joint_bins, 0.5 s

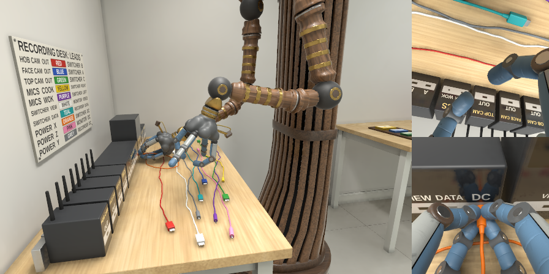R joints -36 -2 12 73 -75 -24 -140, 711 -89 43, 92 -2 -39, -29 -70 -65, 7, tips 0 -12 179, 14 0 179, 1 15 180, -13 0 178. L joints -22 -21 28 120 11 -76 -32, 501 329 130, 42 0 -91, -78 50 -37, 33, tips 0 26 163, 146 0 158, 0 -26 163, -144 0 159. Torso joints 599. Base. Camera 557 1164 436, -14 -96 -25, -99 15 -3

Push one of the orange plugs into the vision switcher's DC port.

127 124 126 133 130 125 128 0 128 123 132 136 128 134 128 135 133 121 128 134 128 127 128 129 128 128 128 43 128 128 128 128 128 128 128 128 128 128 128 128 128 128 128 128
